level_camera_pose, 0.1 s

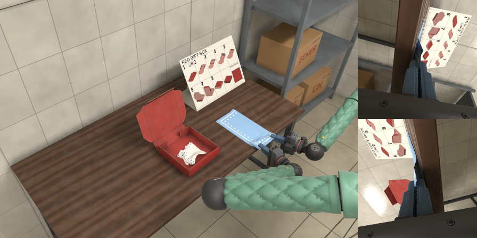R 477 1199 1171, -81 10 57, 7 99 -8, 2. L 404 1200 1104, -51 10 86, -7 -99 7, 2. Base. Camera 1214, 0 68 74, 100 0 0
R619800543419510557507599492002 L601800526449510586493401507002 B500500500

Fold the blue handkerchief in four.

R618798543419518557512598486000 L600798527450518585488402514000
